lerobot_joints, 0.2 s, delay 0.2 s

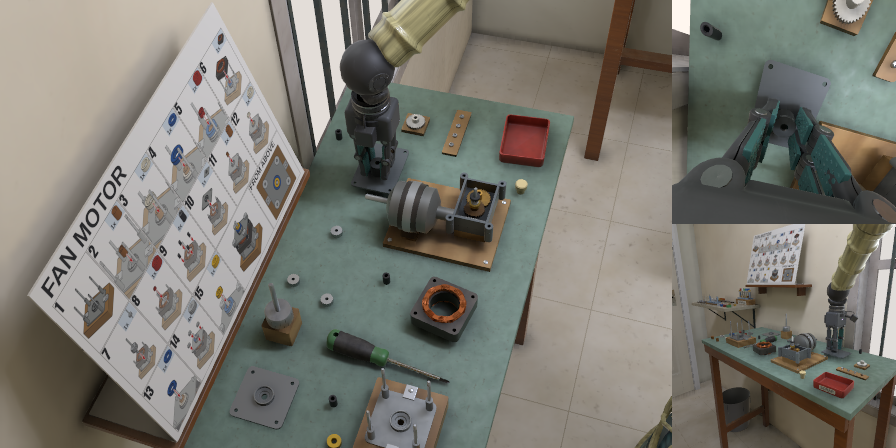R joints 103 28 49 84 -72 -58 -45, 843 -171 47, -1 0 -100, -100 -1 1, 24. Torso joints 718. Camera 446 786 1278, 27 -53 -80, -93 -34 -9
{"j1.pos": 103.0, "j2.pos": 28.0, "j3.pos": 48.6, "j4.pos": 83.7, "j5.pos": -71.8, "j6.pos": -57.9, "j7.pos": -44.7, "grip.pos": 21, "t1.pos": 718.2}

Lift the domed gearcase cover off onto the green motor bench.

{"j1.pos": 102.2, "j2.pos": 27.7, "j3.pos": 48.2, "j4.pos": 83.3, "j5.pos": -72.2, "j6.pos": -56.8, "j7.pos": -44.5, "grip.pos": 10, "t1.pos": 718.1}
